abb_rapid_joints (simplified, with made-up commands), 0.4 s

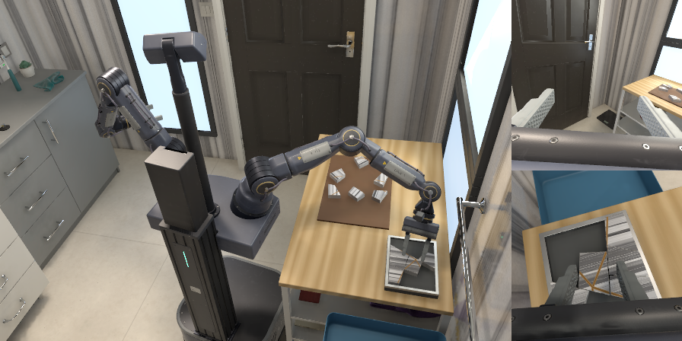R joints 50 61 -67 56 16 69 -83, 61 -754 841, -61 3 -79, 4 100 0, 51. L joints 98 9 15 117 62 99 34, 274 413 1075, 83 -56 -7, -56 -83 2, 110. Torso joints 498. Base. Camera -982 -775 2060, 67 38 -64, 42 -90 -10
T_ROB_R: MoveAbsJ [50.2,60.7,-66.6,55.8,16.4,69.2,-83.2], v10, fine, tool0;
T_ROB_R: g_MoveTo 50.7;
T_ROB_L: MoveAbsJ [98.1,8.6,14.9,116.9,61.6,99.2,33.9], v10, fine, tool0;
T_ROB_L: g_MoveTo 110.0;
Set_torso [498.5];
Set_base [0.0,0.0,0.0];

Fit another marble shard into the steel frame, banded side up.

T_ROB_R: MoveAbsJ [30.5,57.6,-69.3,71.4,10.2,59.1,-85.2], v300, fine, tool0;
T_ROB_R: g_MoveTo 83.7;
